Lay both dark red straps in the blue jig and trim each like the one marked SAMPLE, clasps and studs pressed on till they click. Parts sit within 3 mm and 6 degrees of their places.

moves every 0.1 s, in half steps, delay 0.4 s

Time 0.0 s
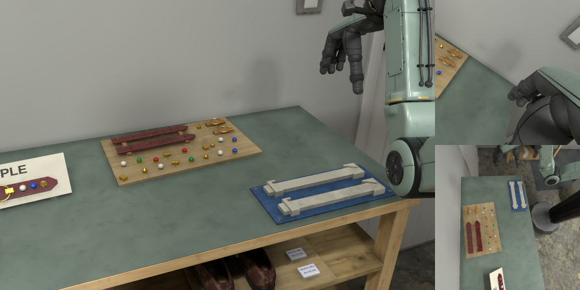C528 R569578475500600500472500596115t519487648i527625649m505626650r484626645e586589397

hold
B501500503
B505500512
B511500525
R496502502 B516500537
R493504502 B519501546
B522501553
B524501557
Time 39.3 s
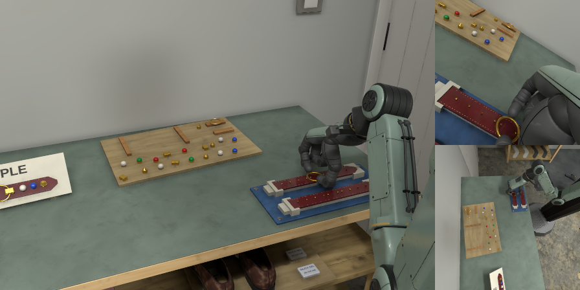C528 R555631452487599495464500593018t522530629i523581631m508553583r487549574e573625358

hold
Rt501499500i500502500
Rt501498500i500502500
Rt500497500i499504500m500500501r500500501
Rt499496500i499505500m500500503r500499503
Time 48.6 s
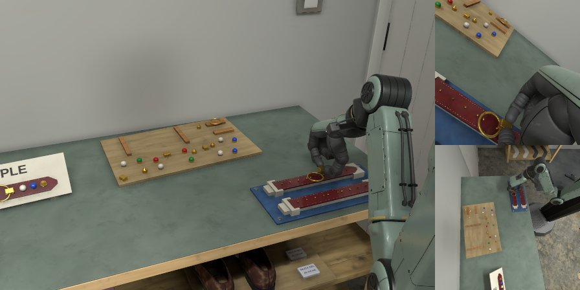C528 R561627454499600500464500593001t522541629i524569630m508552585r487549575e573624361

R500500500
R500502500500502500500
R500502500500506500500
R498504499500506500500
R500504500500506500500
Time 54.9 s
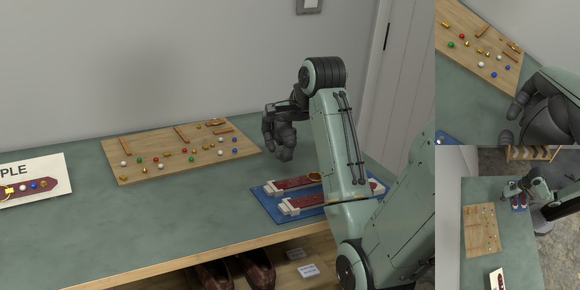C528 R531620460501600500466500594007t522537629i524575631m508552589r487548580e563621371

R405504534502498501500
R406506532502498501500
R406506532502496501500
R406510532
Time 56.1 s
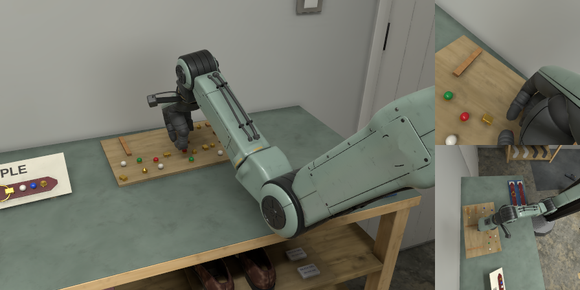C528 R472625480501600499461501592007t522537629i524575631m508552589r487548580e533603390

hold
hold
hold
R496502500500496500500
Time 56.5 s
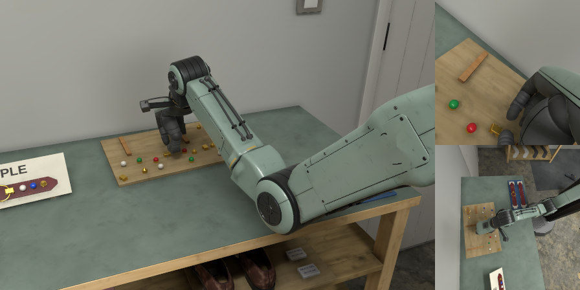C528 R468628482500600500460500592007t522537629i524575631m508552589r487548580e532602391

R490504497500492500500
R490510494500492500500
R491516495500492500500
R495518497500494500500
R498516499
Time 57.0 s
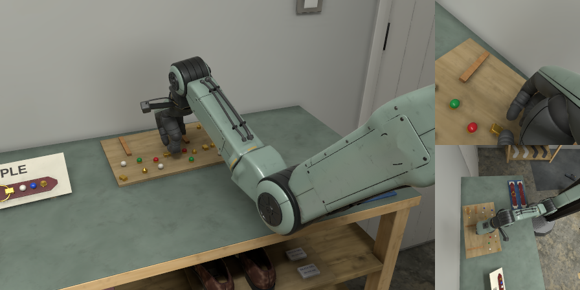C528 R468628482500600500459500591007t522537629i524575631m508552589r487548580e532602391

R500514500
R500512500
hold
hold
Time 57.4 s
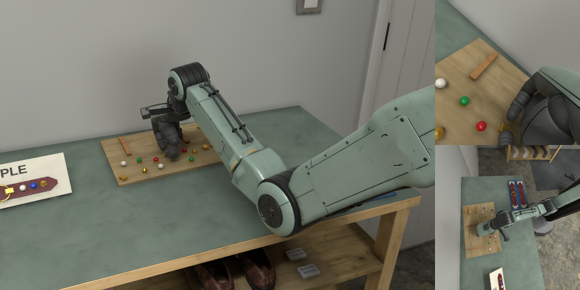C528 R466631481500600500454500589007t522537629i524575631m508552589r487548580e532602390

Rt500501500i500499501
Rt500504500i500495501
hold
R501502498t500504500i501495500
Rt500503500i501495500
Rt500498500i500499500
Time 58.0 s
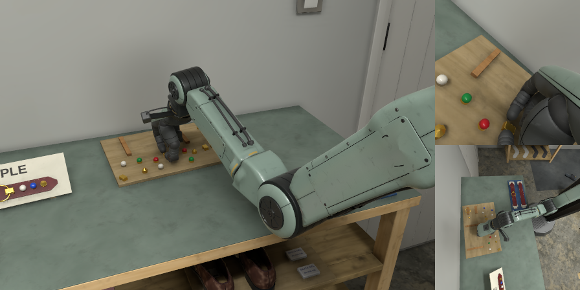C528 R466634481500600500454500589007t522537629i524575630m508552589r487548580e532603390

Rt500500499i500498499m500500498r500500498
Ri500499499m500500497r500500497
Rt500503498i500498499m500500496r500500496
Rm500500496
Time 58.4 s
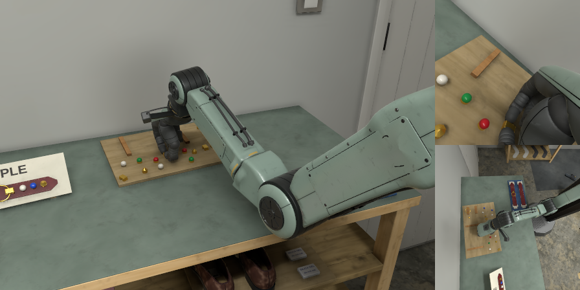C528 R466634481500600500454500589001t522541629i524570631m508552589r487548580e532603390

R500500500r500501497
Rt501502500
R500498500
R500496500
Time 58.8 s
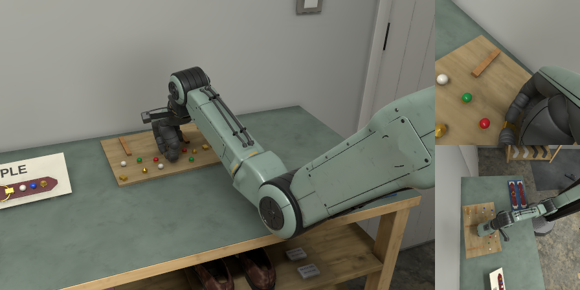C528 R466634481500600500454500589001t522541628i524569630m508552587r487548577e532603390

hold
R500496500
hold
hold
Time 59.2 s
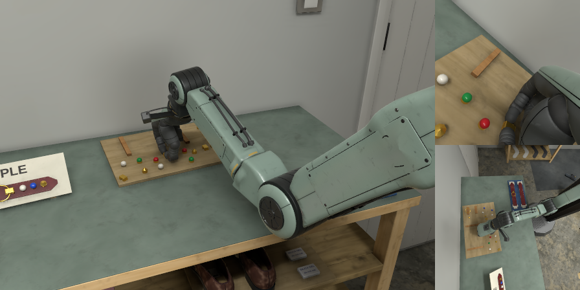C528 R466634481500600500454500589000t522541628i524569630m508552584r487549574e532603390

hold
R503486499
R508472498t500501499
R525468491
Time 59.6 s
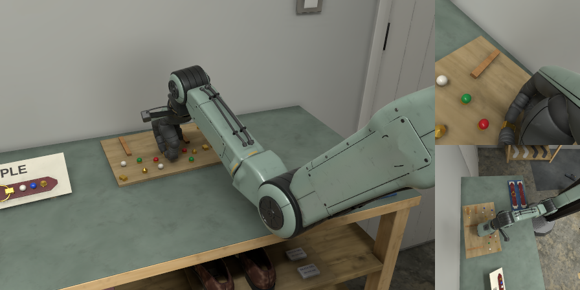C528 R466633481500600500454500589000t522541629i524569630m508552584r487549574e532603390

R545472484500502500500r500500501
R566476477500504500500
R582480472498504499500m500500501
R590486470498504499500
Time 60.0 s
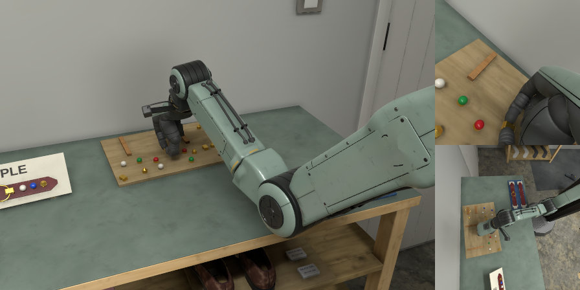C528 R468629480500600500454500589001t522541629i524569630m508552584r487549574e532603390

R591490468i500499500
R594492468498502499500
R595494466498504499500
R595496466498504499500
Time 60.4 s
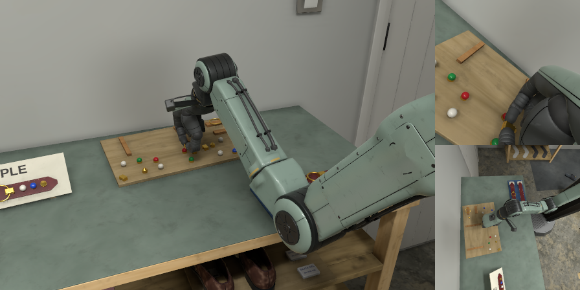C528 R481624476500600501456499590001t522541628i524569630m508552584r487549575e539608387

R595498469497504498500
R595502469
R594504468498504499500
R594504468
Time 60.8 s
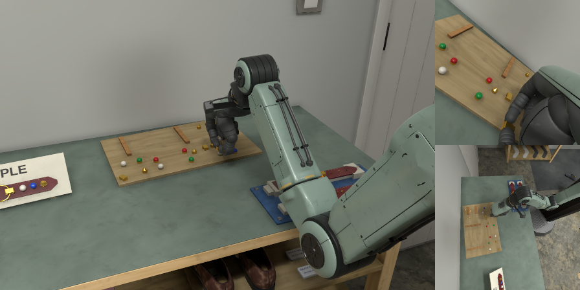C528 R504622468499600501458499591001t522541628i524569631m508552585r487549575e550615380

R594504468498502499500
R591508468499504497500
R586512470
R574512475498504499500
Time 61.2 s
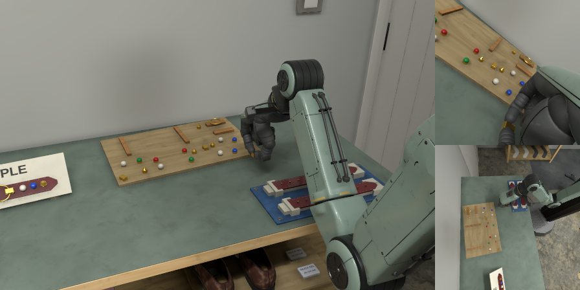C528 R524622461499600501461499592001t522541628i524569631m508552585r487549575e559620372

R559514480
R540516486498502499500
R525516491498502499500
R513510498
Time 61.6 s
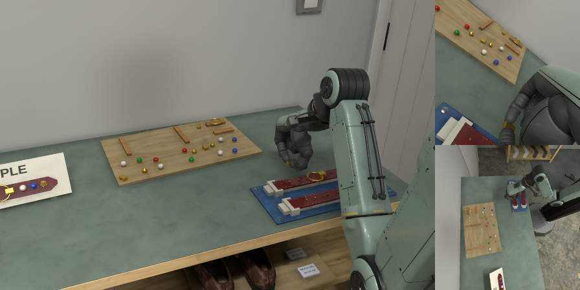C528 R543624454500600501462499593001t522541628i524569631m508552585r487549575e567623364

hold
hold
hold
R501506498500502500500
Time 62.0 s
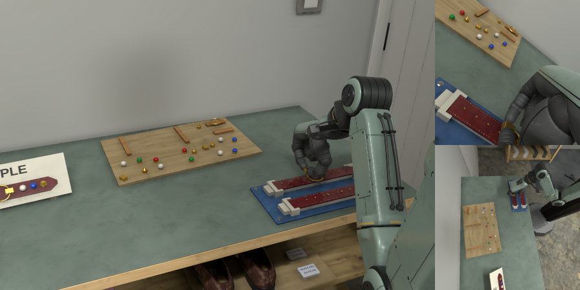C528 R551627451499600500464500593001t522541628i524569631m508552585r487549575e570625359

R501514498500504500500
R501514498500504500500
R500510500
R499506502
R500504500
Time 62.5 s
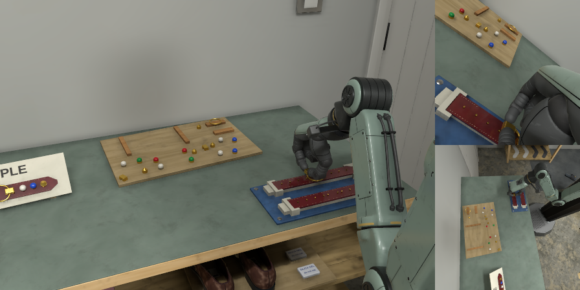C528 R552628451500600500465500594001t522541628i524569631m508552585r487549575e570625358

hold
hold
hold
hold
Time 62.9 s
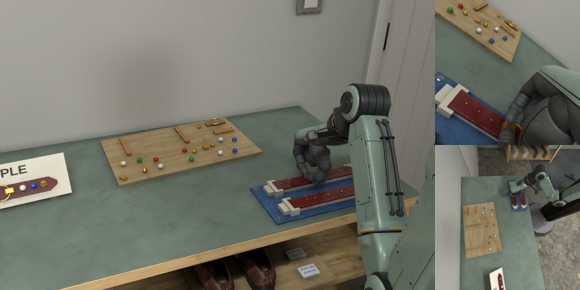C528 R552630451500600500466500594001t522541628i524569631m508552585r487549575e570625356

hold
Rt500501500r500500501
hold
Rt500499500i500501500r500500499
Rr500500499
Rt500499500
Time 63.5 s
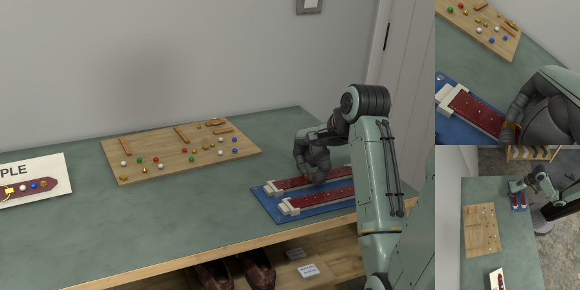C528 R552630451500600500466500594001t522541628i524569631m508552585r487549575e570625356

Rt500499500i500501500
Rt500498500i499503500
Rt500496500i499505500
Rt500497500r500500501
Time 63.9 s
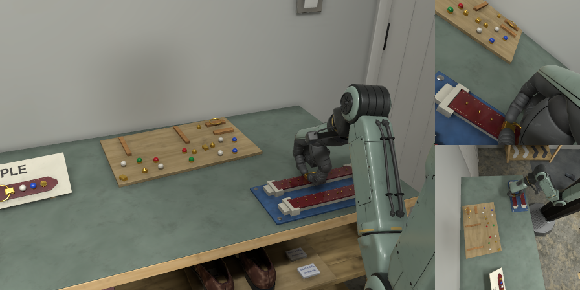C528 R552630451500600500466500594002t522540628i524570631m508552585r487549575e570625356

Rt500499500m500500502r500499502
Rt500501500i500501500m500500503r500499504
Rm500500504
hold
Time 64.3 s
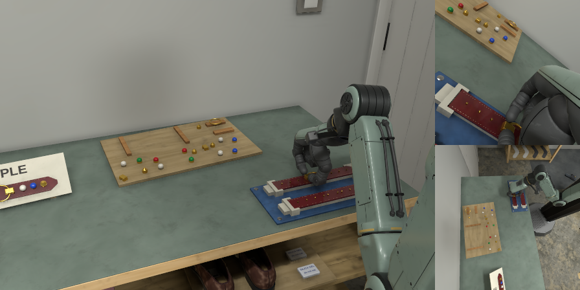C528 R552630451500600500466500594007t522537628i524573631m508552585r487549575e570625356

Rr500500501
Rr500500501
hold
R500494500
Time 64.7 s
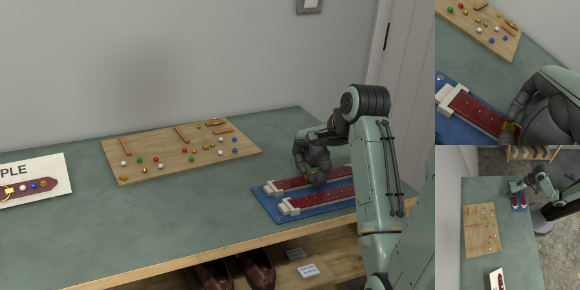C528 R552630451500600500466500594007t522537628i524575631m508552588r487548579e570625356

R500488500
R504486493
R507490483
R509494480
R511498481
R507504488
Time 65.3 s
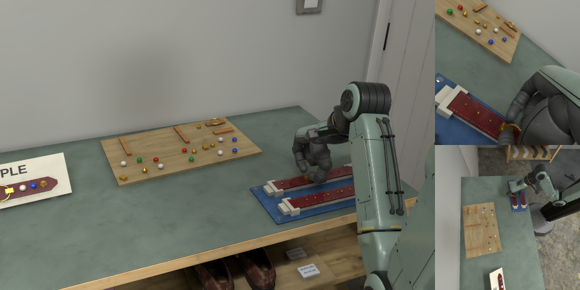C528 R552629451500600500466500594007t522537628i524575631m508552589r487548580e570625357

R502506497
R500512500
R500516500
R501520498
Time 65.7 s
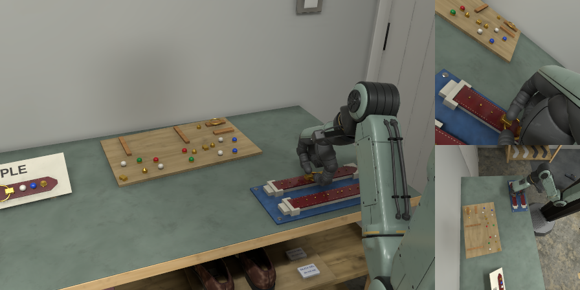C528 R554628447499600500466500594007t522537628i524575631m508552589r487548580e571625354

R501524498
R501524498i499502502
Ri499502503
R500512496i499503504
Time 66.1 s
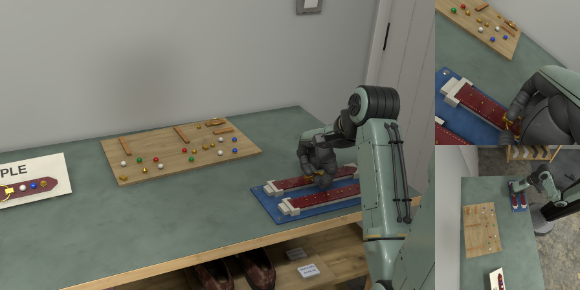C528 R554629447499600501466499594007t522537628i524574629m508552589r487548580e571626353

R500498496i499503505
R501486498i499503505
R500474500
R500476500i500500501
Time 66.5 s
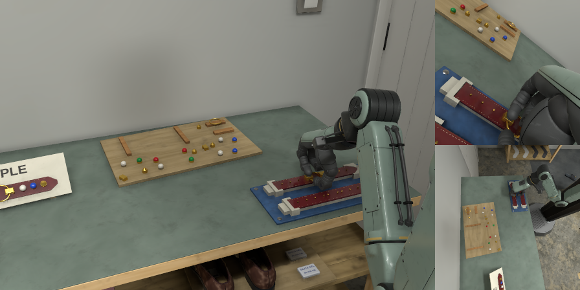C528 R554630447499600502466498594006t522538628i524574627m508552589r487548580e571626351

Ri500499498
Ri500498498
hold
hold
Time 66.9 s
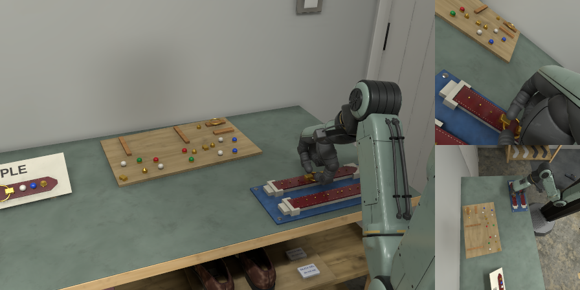C528 R554627447499600500466499594008t522538628i523577633m508552589r487548580e571625354

R492494510
R481484522i500500499
R468482537
R457484549
R445488561500498500500
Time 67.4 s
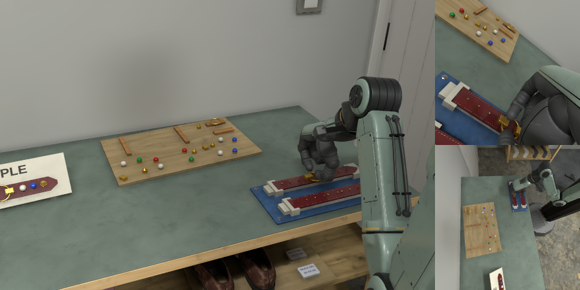C528 R554625447500600500466500594007t522537628i523575631m508552589r487548580e571625356

R436490570
R433492575
R432494577
R432496577
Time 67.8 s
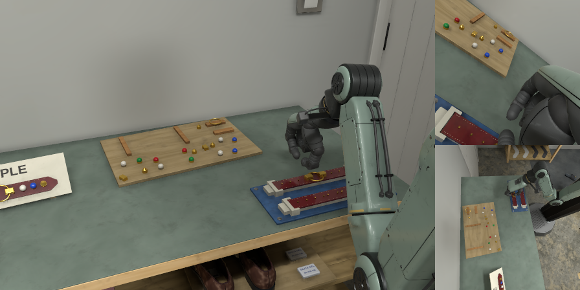C528 R546622456500600500466500594007t522538628i524575630m508552589r487548580e568623365

R433496575
R435498576503498499500
R434500578
R432502577
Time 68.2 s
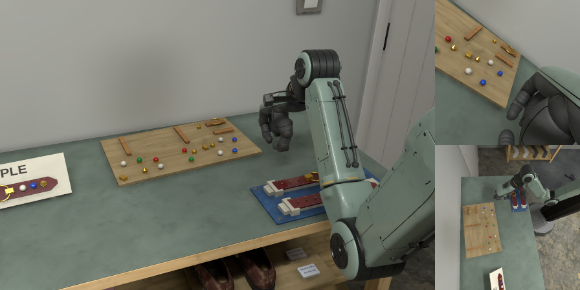C528 R531620472500600499465501594007t522538628i524575630m508552589r487548580e562617379

R432504577
R433504575503500502500
R435506576
R437508572
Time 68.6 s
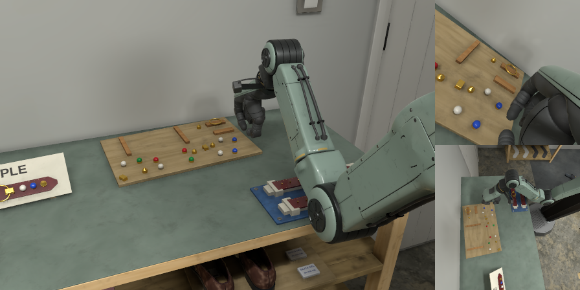C528 R516620489501600498465502593007t522538628i524575630m508552589r487548580e554609392

R442510566
R448512560503498502500
R454514554
R462518543
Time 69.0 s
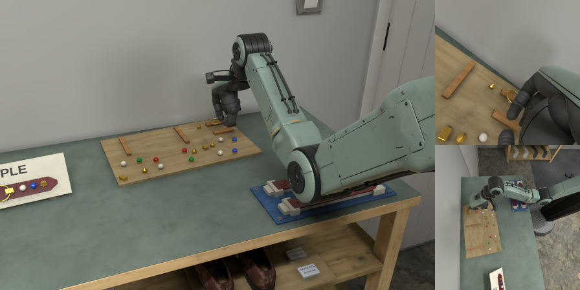C528 R502621506501600498464502593007t522538628i524575630m508552589r487548580e546597404

R474522531
R486518517
R496508507
R501502503
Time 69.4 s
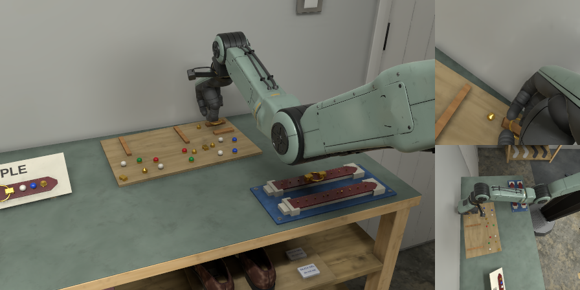C528 R490624518501600498463502593007t522538628i524575630m508552589r487548580e539583414

hold
hold
hold
R492508498
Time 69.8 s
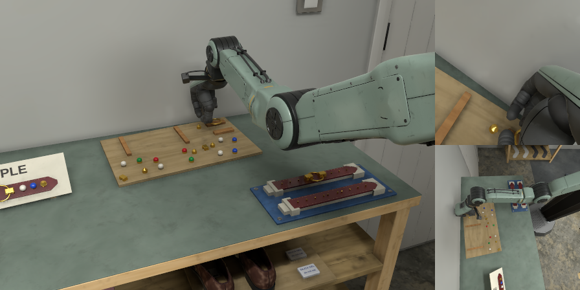C528 R487627522500600499463501593007t522538628i524575630m508552589r487548580e536577417

R486514497
R489518496
R494520499
R498518499
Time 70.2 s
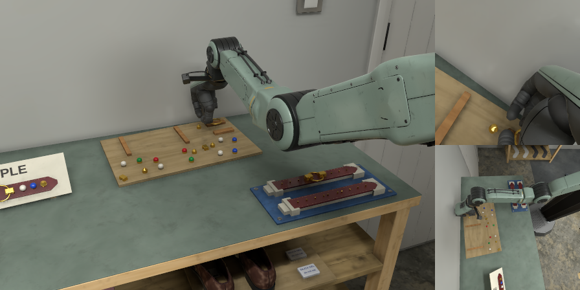C528 R487628522500600500464500593007t522538628i524575630m508552589r487548580e537578417

R500512500
hold
hold
Ri500499500
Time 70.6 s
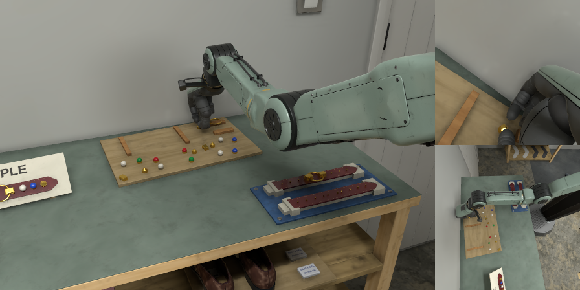C528 R485632521500600500464500593007t522538628i524575630m508552589r487548580e536578417

Rt500504500i500496500
hold
Ri500495500
Rt500503500i500495500
hold
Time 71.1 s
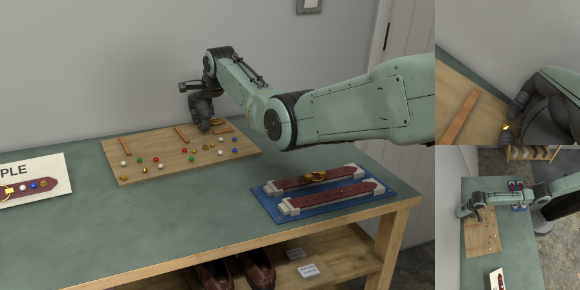C528 R485633521500600500464500593007t522538628i524575630m508552589r487548580e536578416

Rt500503500i500495500
Rt500499500i500499500
Rt500500499i500499499m500500498r500500498
R500500500m500500496r500500497
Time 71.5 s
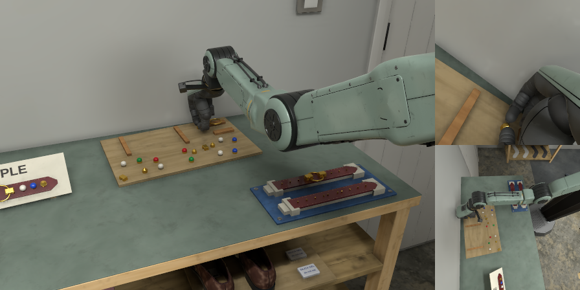C528 R485633521500600500464500593000t522542628i524570630m508552589r487548580e536578416

R500496500t501503499i501497499r500500496
Rm500500497
Rm500500498r500501497
Ri500498499
